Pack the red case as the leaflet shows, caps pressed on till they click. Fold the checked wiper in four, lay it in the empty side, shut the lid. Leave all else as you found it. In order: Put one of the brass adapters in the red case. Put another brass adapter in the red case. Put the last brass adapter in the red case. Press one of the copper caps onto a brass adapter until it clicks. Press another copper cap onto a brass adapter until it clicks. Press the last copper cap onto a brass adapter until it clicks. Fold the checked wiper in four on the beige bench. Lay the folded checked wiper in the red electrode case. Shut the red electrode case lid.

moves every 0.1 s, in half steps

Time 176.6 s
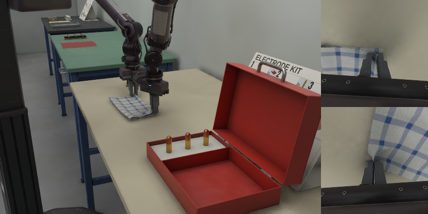C521 R491628569500600500425500566004e500508514 L466629620499600500591501541018e419508648

hold
hold
hold
hold
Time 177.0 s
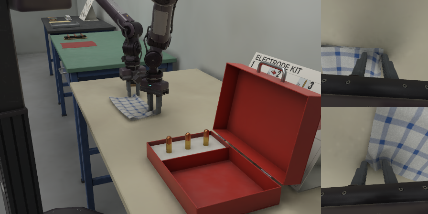C521 R491628569500600500425500566030e500508514 L466629620499600500591500541031e419508648

R498488501 L498490501
R498466501 L498472501
R499450492 L497458499499498498500
R500446475 L495456497499490498500
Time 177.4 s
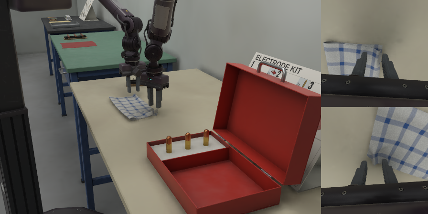C521 R491621567500600500425500566030e502504511 L466622620500600500591500542031e418505651

R501450453 L491460499500474500500
R507456424e504462429 L490466495501454502500
R511464399e495462409 L485476494500436500500
R512470389e485464397 L478486490500424500500e479514513
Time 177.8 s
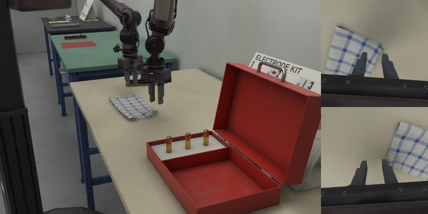C521 R493612549500600500425500566030e502496494 L463616619500600500567500574031e414503655

R510474385e473466393 L472492490500416500500e477520512
R512474384e460468393 L472492490500410500500e472524511
R511474387 L470494491500410500515e472526509
R511474387e432478396 L472496490500414500500e473524509
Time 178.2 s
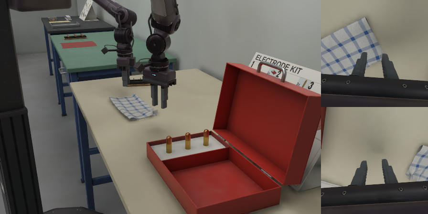C521 R496606523500600501425499566030e493488469 L457614617500600500505500600031e408508658

R512474384 L472496490500420500500e475524506
R512474382 L472494490500430500500e475520506
R513474386 L477494493500450500500e483512506
R512474384 L487498498500476500500
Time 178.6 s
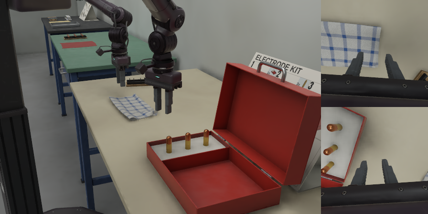C521 R499600497500600501425499566030e473483449 L453613615500600500461500592046e402512660

R512474389 L496498499
R511474393
R508480415
R503490459
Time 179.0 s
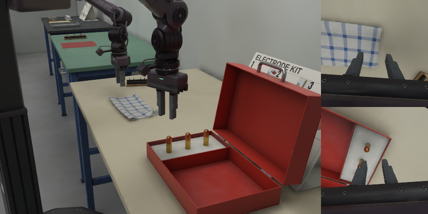C521 R502596476500600500425500566030e457480440 L452613615500600500460500592046e402513660

hold
hold
hold
hold
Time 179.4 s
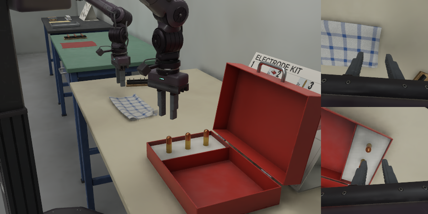C521 R502596477500600500425500566030e457480440 L453613615500600500460500592046e402513660

R496498499
L495498497
R496498501
hold
hold
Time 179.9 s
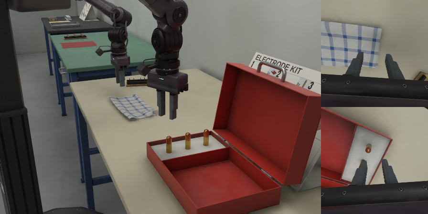C521 R502596477500600500425500566030e457480440 L452613615500600500460500592046e402513660

L498500501
L498504501
L507530502500498500500
L514560504
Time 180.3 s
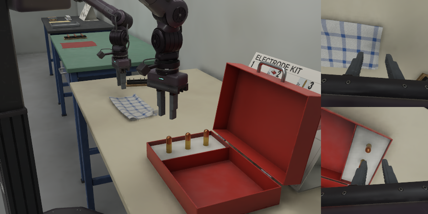C521 R502596477500600500425500566030e457480440 L454618615500600500459500591046e403514659

L509566503497500499500
L503554501
L498538501
L496526499
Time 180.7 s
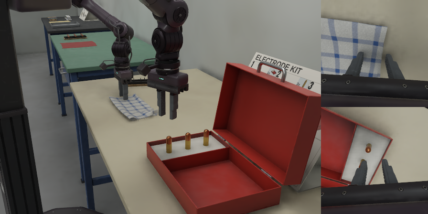C521 R502596477500600500425500566030e457480440 L455629615500600499460501591046e404520654

L498512501
hold
hold
hold
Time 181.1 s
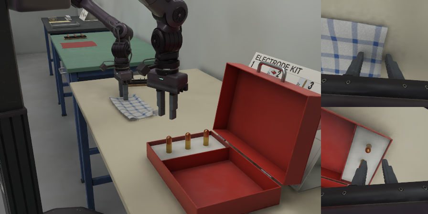C521 R502596477500600500425500566030e457480440 L455630615501600499460501591045e404520654

L496506501503498501460
L496506501503498501460
L496506501502500499460
hold
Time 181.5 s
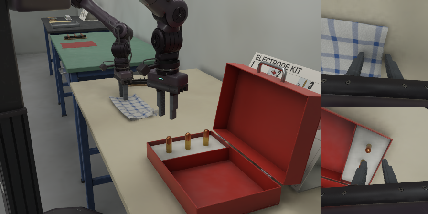C521 R502596477500600500425500566030e457480440 L455630615501600499459501591036e404520654

L494506502501500502460
L493506504503500501490
L493508504503500501493
Le509498495
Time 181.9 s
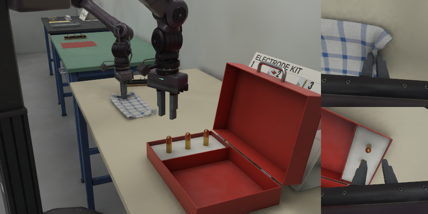C521 R502596477500600500425500566030e457480440 L455630615501600499459501591007e404520654

hold
hold
hold
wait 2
L496490499
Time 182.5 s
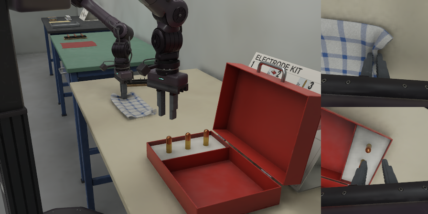C521 R502596477500600500425500566030e457480440 L455630615501600499459501591008e405520654

L498472494
L506458487
L506452481
L506450475497500499500
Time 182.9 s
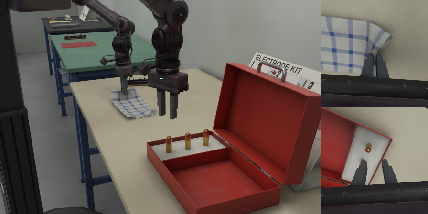C521 R502596477500600500425500566030e456480440 L456622613500600500459500591007e405517655

L509448470495500497500
L513450464493500498500e515482499
L517454456491500497500
L522460444485500494500
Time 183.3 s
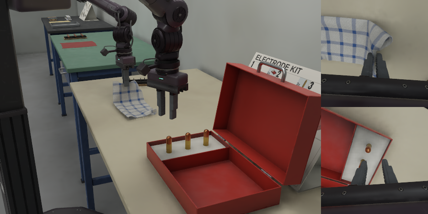C521 R502595477500600500425500566030e457479440 L460611604502600494459506591006e407514655

L525470435482500491500
L526482431480500492500
L524494433479500492500
L525506437478500490500e503518484
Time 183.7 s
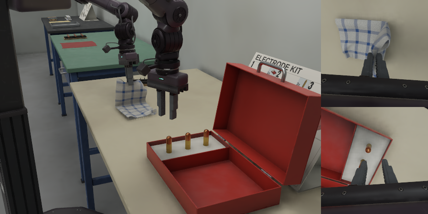C521 R502596476500600500425500566030e457479440 L466607589508598480460522589006e409517652

L524516437477500489500e501522483
L522526444477500489500e498528480
L518530448478500490500e497530478
L517532455482500491500
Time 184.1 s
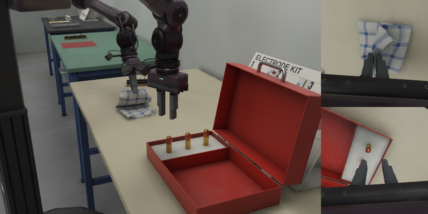C521 R502596477500600500425500566030e457479440 L472612576515592464462539584006e408522648

L513534462487500494500
L511534469488500496500
L510534473490500495500
L506534479492500496500
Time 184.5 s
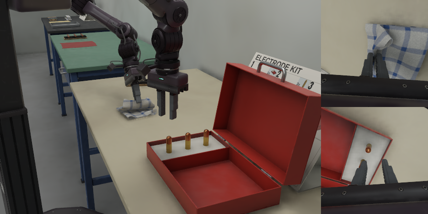C521 R502596477500600500425500566030e457480440 L475620569518588455464548580006e408528642

L504532482
L502528487
L501524491
L501514496
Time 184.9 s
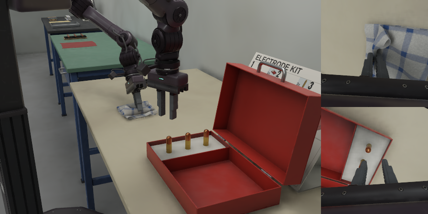C521 R502596477500600500425500566030e457480440 L476627565519587454465550579006e409531637

hold
hold
L496500501499498498524
hold
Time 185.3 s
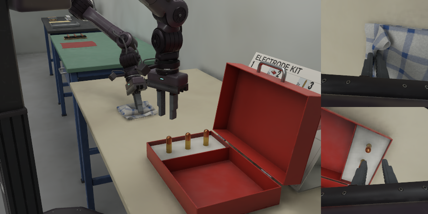C521 R502596477500600500425500566030e457480440 L476627565520586454464550579006e409531637

L496500501500500500500
hold
hold
hold
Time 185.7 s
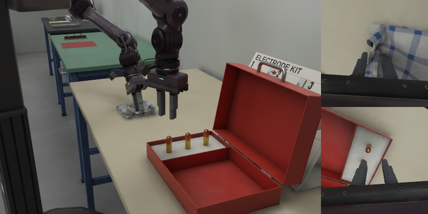C521 R502596476500600500425500566030e457479440 L477626564520586453465551578029e409531637

L496508506503500501526
L498504501
L497504497
L499502492e511496490
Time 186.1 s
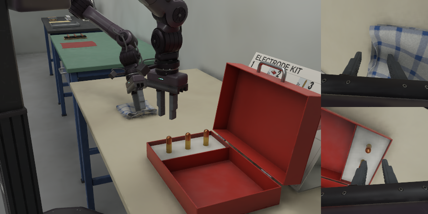C521 R502596476500600500425500566030e457480440 L477625563520586454465550579054e410531637

R497498505500498500500 L502492487
R490500527500486500500 L501472485
R479504551500472500520 L497454492
R472506575499460498500 L483452520501504497500
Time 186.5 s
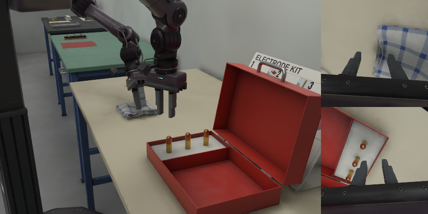C521 R500596482500600500418500557030e460480441 L478619561519587454464550579055e411529638

R466506589499450498500 L468460549506510498500
R465506598500442500500 L454468576509514497500e475464563
R467508599500436500500 L444474592513518494500e464458571
R466510600500428500500 L438480598515522495500e457458567
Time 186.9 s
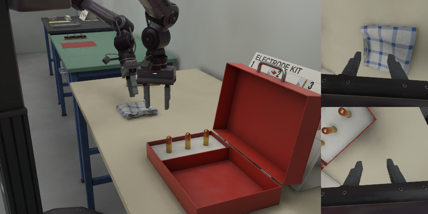C521 R494598503500600500401500517050e473483448 L469612577518589459474545586055e404522652

R465508598500424500500 L436482601516524497500e455456561
R464508596500420500500 L437482603518526496500
R465510598500418500500e578522588 L435482604520530496500
R466508600500414500500 L435482604520532496500
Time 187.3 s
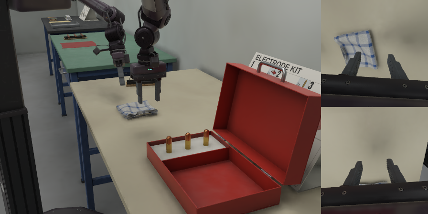C521 R486601526500600500410500456050e489488464 L455608600514594468494533594055e393512665

R467508599500414500500 L436482605520532498500
R467510599500414500500 L436482605519532500500e450450533
R467508599502418499500 L437482603519532500500e451450529
R465508598500422500500 L435482602519532500500e444458523
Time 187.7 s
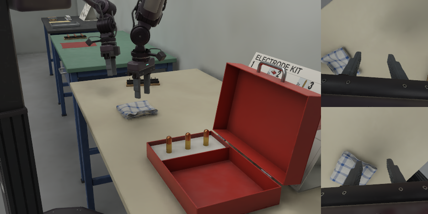C521 R480603548500600500456500410050e501493489 L441604623509598480519518596055e380501673

R465508598500426500500 L435482602518532503500e441458519
R466508600501430502500 L435482604518530503500
R467510597500436500500 L437482603516528503500
R467512593502444499500e490508609 L437482603514526504500
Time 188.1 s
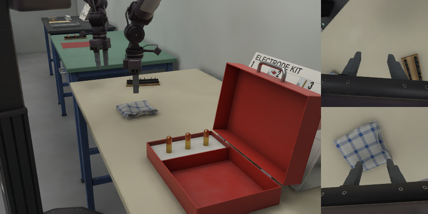C521 R472606570500600499510499400050e503497516 L427600647504600491541507591055e365492676

R471514585502452499500 L438480600511524503500
R479524564502464499500 L441480595511522503500
R485532539501476502500 L448482585509518503500
R495522516 L468488549508510504500
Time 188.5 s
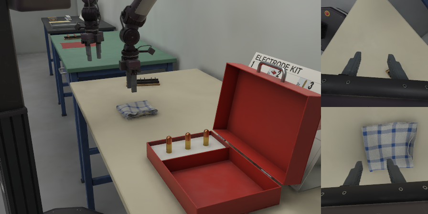C521 R467611586500600499538499408050e499500533 L414596669501600498555501583055e350488676

R501506502502498499500
L503498497
L503500495500500500500
L499500498
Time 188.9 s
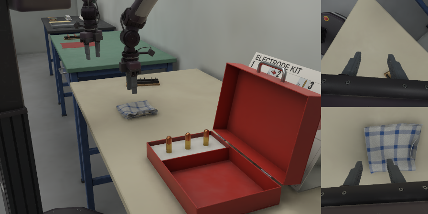C521 R467612586500600500539500408050e499501533 L413596670500600500557500582055e350487675

hold
hold
L499498496
R501500496 L502498493
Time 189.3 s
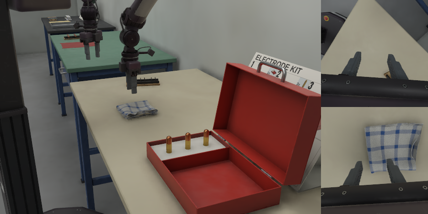C521 R467612586500600500539500408050e499501533 L413596671500600500557500582055e350487675

R502500493
hold
hold
L499498498
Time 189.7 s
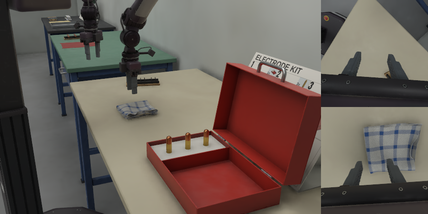C521 R467612586500600500539500408050e499501533 L413596670500600500557500582055e350487675

hold
R499514498
R498542501
R498556501
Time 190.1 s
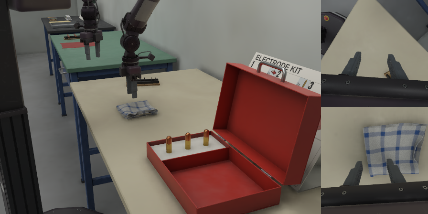C521 R467618586500600500539500408050e498503534 L413596670500600500557500582055e350487675

R498554501
R498544501
R499534498
R499526498
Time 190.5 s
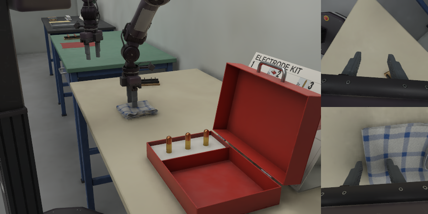C521 R467628587500600500539500408050e495509536 L413596670500600500557500582055e350487675

R501520496
R499512496
hold
hold
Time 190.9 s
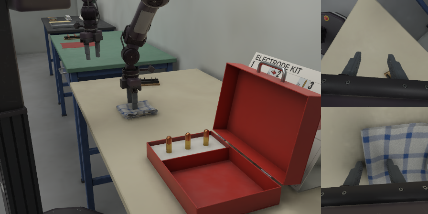C521 R467629587500600499539499408050e494511537 L413596670500600500557500582055e350487675

hold
R501506491502500499489
R504506486502500499476
R506506481
R508506479501500502464
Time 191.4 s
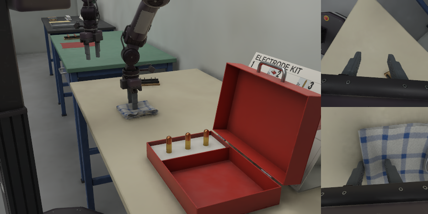C521 R468629585501600499539499408035e494511535 L413596670500600500557500582055e350487675

R505506484
R503506484501500502490
R504506482500500500493
R506506481500500500494 L499498498
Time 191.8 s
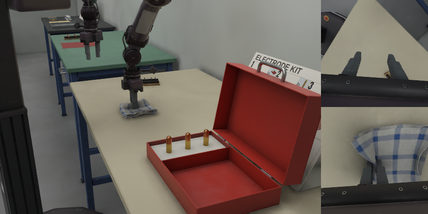C521 R469629582500600500539500408006e496510533 L413596670500600500557500582055e350487675

R503506484e501498497
Re499498504
hold
hold
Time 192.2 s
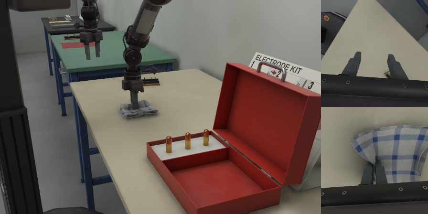C521 R470629581500600500539500408005e496509532 L413596670500600500557500582055e350487675

hold
hold
hold
R501490489
R502472487
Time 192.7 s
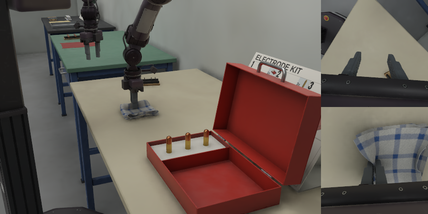C521 R470628580500600500540500408004e497509532 L413596670500600500557500582055e350487675

R504458488
R504454486
R506452481
R507450477
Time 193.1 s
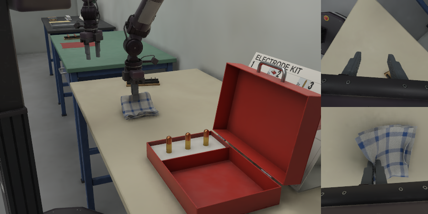C521 R471617577500600500539500408004e500503527 L413596670500600500557500582055e350487675

R510448472
R513446468
R514444466e515458461
R512442467e513456462
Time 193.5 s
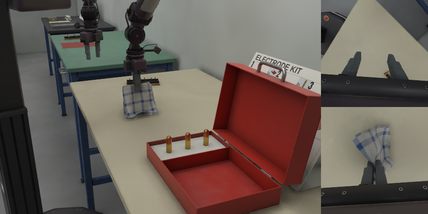C521 R474605571500600500539500408004e504494518 L413596670500600500557500582055e350487675

R510440472e510458465
R508440472
R515448451
R526462424
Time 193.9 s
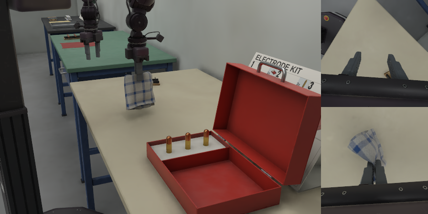C521 R477593562500600500539500408004e505485507 L413596671500600499557500582055e350487675

R529474410
R530480406
R530484406e465498381
R531484408
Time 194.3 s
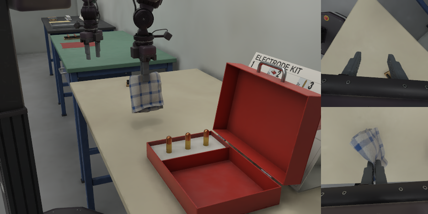C521 R484588541500600500539500408004e500482481 L413595670500600500557500582055e350487675

R531484408
R531482410e430506397
R531480410500502500500 Le507498502
R531478408
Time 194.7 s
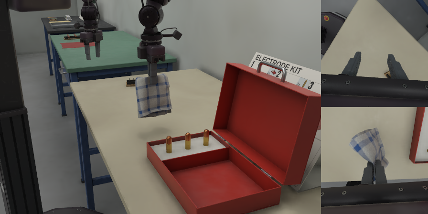C521 R491584521500600500539500408004e484483457 L413596670500600500557500582055e350487676

R534474411
R534472413
R535468415
R534466417
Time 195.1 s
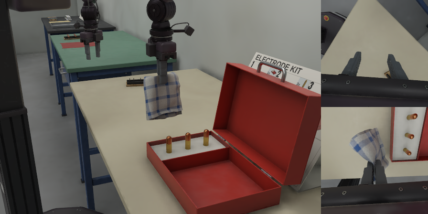C521 R499578502500600501539501408004e465484443 L413596670500600500557500582055e351487676

R534466417500502500500e450492476
R538466416e463478483
R539472415e476468491 Le503498501
R539480415e484464497
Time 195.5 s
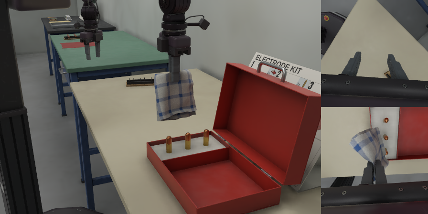C521 R508571483500600501538501407004e455479439 L413596670500600500557500582055e351486676

R539490413497502499500e494470500
R541498413e501478502
R541506415e510482505
R541512415
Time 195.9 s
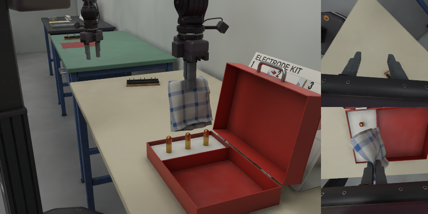C521 R518572463500600500537500407004e454474439 L413596670500600500557500582055e351487676

R541518415500502500500
R539524415
R538526418
R538528418
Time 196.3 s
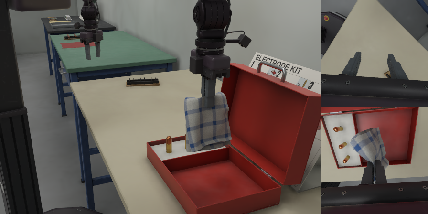C521 R527577444499600500536501407004e460474441 L414596670500600500557500582055e351487676

R539530420
R538532424
R531530433
R525526443
